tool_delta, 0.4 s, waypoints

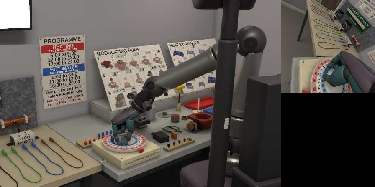R -60 517 1130, -1 100 0, -100 -1 -1, 2, tips 15 34 124, 16 58 126, 6 45 63, -10 42 56, -22 41 51. Base. Camera 585, 0 28 96, 100 -1 0

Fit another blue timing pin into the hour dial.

R500500500500500500505t500496500i499505500m500499504r500499506l500499503 B500500500
